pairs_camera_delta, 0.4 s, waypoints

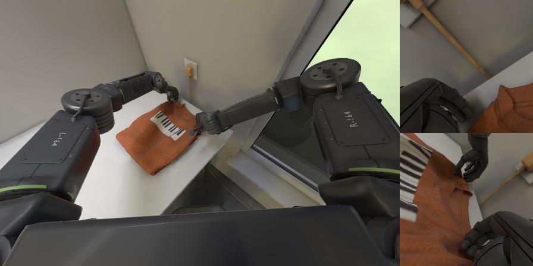R 1 -31 650, -3 48 88, -30 -84 45, 27, tips 13 20 104, 17 60 105, 3 59 105, -10 58 102, -24 60 92. L -149 -181 754, -3 60 80, -49 69 -54, 31, tips 13 -18 104, 18 -61 105, 3 -61 105, -11 -61 102, -23 -62 92. Base. Head -3 56. Camera 1326, 0 -55 -83

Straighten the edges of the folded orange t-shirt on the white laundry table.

R: position x=-1 y=-4 z=+2 rotation rx=+0.6 ry=-0.2 rz=+0.2 grip=-1 thumb thumb_x=+0 thumb_y=+0 thumb_z=+0 index index_x=+0 index_y=-1 index_z=+1 middle middle_x=+0 middle_y=-1 middle_z=+0 ring ring_x=+0 ring_y=+1 ring_z=+0 little little_x=+0 little_y=+0 little_z=+0 | L: position x=+2 y=-4 z=+3 rotation rx=+0.5 ry=-0.3 rz=-0.4 thumb thumb_x=+0 thumb_y=+0 thumb_z=+0 index index_x=+0 index_y=+0 index_z=+0 middle middle_x=+0 middle_y=+0 middle_z=+0 ring ring_x=+0 ring_y=+0 ring_z=+0 little little_x=+0 little_y=-1 little_z=+0 | base forward=+0 left=+0 turn_left=+0.0
